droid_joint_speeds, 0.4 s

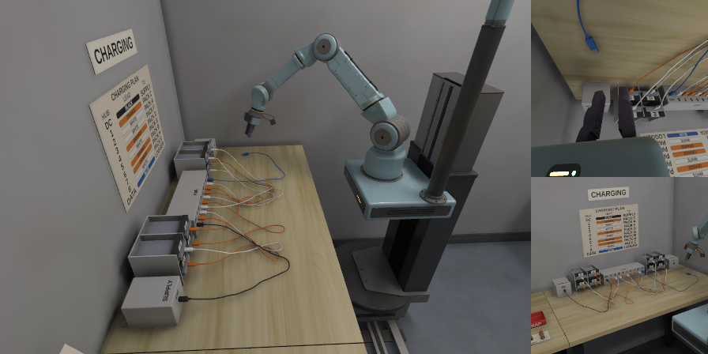R joints 47 44 26 93 -11 37 -61, 606 -252 136, 34 14 -93, -39 92 -1, 21. Torso joints 527. Base. Camera 555 1024 707, -1 -84 -54, -100 3 -2

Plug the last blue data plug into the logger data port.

[0.24, 0.26, 0.08, -0.18, -0.11, 0.11, -0.44, 0.71, 0.000, 0.000, 0.000, 0.000]
